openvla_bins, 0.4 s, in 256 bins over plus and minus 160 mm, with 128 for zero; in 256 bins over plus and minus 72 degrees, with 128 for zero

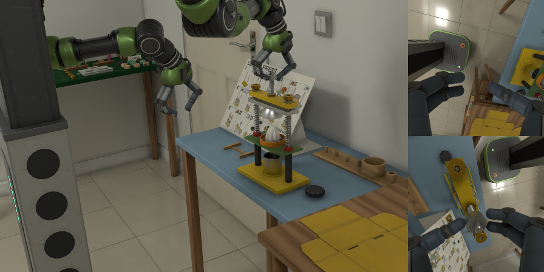R 200 -167 1484, -14 95 29, -93 -2 -38, 30, tips 0 -24 128, 12 23 130, -12 23 131. L -66 -64 1395, 7 93 37, 82 -26 52, 34, tips 0 27 130, 12 -25 131, -12 -25 131. Base. Camera 732, -7 -93 -37

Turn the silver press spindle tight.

129 128 128 126 98 116 61 128 128 128 128 128 128 128 129 128 128 128 128 128 128 128 69 128 128 128 128 128 128 128 128 128 128 128 128
